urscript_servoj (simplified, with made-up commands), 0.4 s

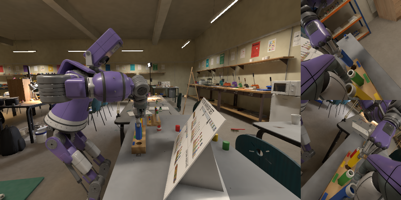R joints 87 81 -61 105 120 -76 -71, 401 -307 963, 0 0 -100, 1 100 0, 12, tips 15 27 124, 15 65 125, 7 44 63, -10 43 56. L joints 91 10 -66 101 72 -76 -9, 403 -150 961, 0 0 -100, 1 100 0, 13, tips 16 -27 124, 16 -65 125, 6 -45 62, -10 -43 56. Torso joints 421. Base. Camera 432 -963 1181, 5 99 -15, 100 -5 -1
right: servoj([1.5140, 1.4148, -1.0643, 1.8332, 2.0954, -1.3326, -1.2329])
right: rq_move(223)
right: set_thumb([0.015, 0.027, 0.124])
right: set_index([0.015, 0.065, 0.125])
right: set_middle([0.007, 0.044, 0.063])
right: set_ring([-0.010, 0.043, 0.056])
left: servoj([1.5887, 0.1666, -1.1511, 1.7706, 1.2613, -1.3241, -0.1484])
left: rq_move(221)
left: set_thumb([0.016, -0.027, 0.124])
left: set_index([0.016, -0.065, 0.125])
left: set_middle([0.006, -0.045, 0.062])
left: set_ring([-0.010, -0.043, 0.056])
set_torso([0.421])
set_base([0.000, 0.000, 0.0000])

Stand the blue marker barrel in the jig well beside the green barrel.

right: servoj([1.4954, 1.4205, -1.0702, 1.8390, 2.0907, -1.3067, -1.2441])
right: rq_move(255)
right: set_thumb([0.016, 0.043, 0.119])
right: set_index([0.017, 0.049, 0.120])
right: set_ring([-0.010, 0.042, 0.057])
left: servoj([1.5755, 0.1722, -1.1570, 1.7699, 1.2516, -1.3127, -0.1565])
left: rq_move(255)
left: set_thumb([0.018, -0.044, 0.119])
left: set_index([0.018, -0.049, 0.120])
left: set_middle([0.006, -0.046, 0.062])
set_base([0.000, 0.000, -0.0001])
